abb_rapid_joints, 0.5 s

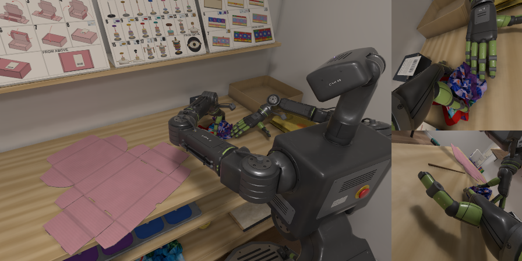R joints 62 36 -65 69 113 -70 -78, 530 -128 723, 4 22 -98, -10 97 21, 96, tips 120 35 37, 27 143 96, 4 152 103, -17 143 100, -37 116 93. L joints 85 19 -90 67 91 -55 0, 588 12 769, -13 3 -99, -66 75 11, 96, tips 15 3 125, 21 -104 125, 5 -153 102, -17 -145 98, -38 -123 85. Torso joints 265. Base. Camera -291 546 1466, 75 -34 -57, -40 -91 2
T_ROB_R: MoveAbsJ [62.2,36.2,-64.9,69.3,113.0,-69.8,-77.7], vmax, fine, tool0;
T_ROB_R: g_MoveTo 96.0;
T_ROB_R: Set_thumb [120.0,34.6,37.0];
T_ROB_R: Set_index [27.1,143.3,96.3];
T_ROB_R: Set_middle [4.0,152.3,103.3];
T_ROB_R: Set_ring [-17.3,142.6,100.0];
T_ROB_R: Set_little [-36.8,116.3,92.7];
T_ROB_L: MoveAbsJ [84.8,18.6,-90.4,67.1,90.7,-55.2,0.1], vmax, fine, tool0;
T_ROB_L: g_MoveTo 96.0;
T_ROB_L: Set_thumb [14.6,2.7,124.5];
T_ROB_L: Set_index [20.9,-104.5,124.6];
T_ROB_L: Set_middle [4.5,-153.5,102.2];
T_ROB_L: Set_ring [-17.3,-144.6,97.5];
T_ROB_L: Set_little [-38.4,-123.3,84.8];
Set_torso [264.6];
Set_base [0.0,0.0,0.0];

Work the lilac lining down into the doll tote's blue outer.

T_ROB_R: MoveAbsJ [62.2,36.2,-64.9,69.2,113.0,-69.9,-77.7], vmax, fine, tool0;
T_ROB_R: Set_index [27.1,143.4,96.3];
T_ROB_R: Set_middle [4.0,152.1,103.6];
T_ROB_R: Set_ring [-17.3,142.4,100.3];
T_ROB_R: Set_little [-36.8,116.4,92.3];
T_ROB_L: MoveAbsJ [82.6,21.9,-89.6,71.4,88.6,-49.8,0.9], vmax, fine, tool0;
T_ROB_L: Set_thumb [14.8,2.4,124.6];
T_ROB_L: Set_index [21.5,-106.3,124.3];
T_ROB_L: Set_middle [4.5,-153.6,102.1];
T_ROB_L: Set_ring [-17.2,-144.2,97.9];
T_ROB_L: Set_little [-38.3,-122.7,85.2];
